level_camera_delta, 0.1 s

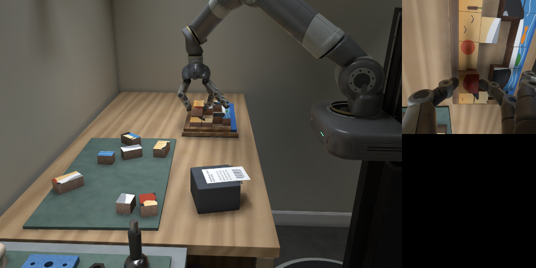R -13 437 1412, 4 100 -3, 100 -4 -5, 42, tips 0 -35 176, 30 116 164, 0 31 178, -30 118 163. Base. Camera 527, 0 37 93, 100 0 0

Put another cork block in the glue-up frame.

R499503499505500500485t500502500i500504497m500497500r500502499
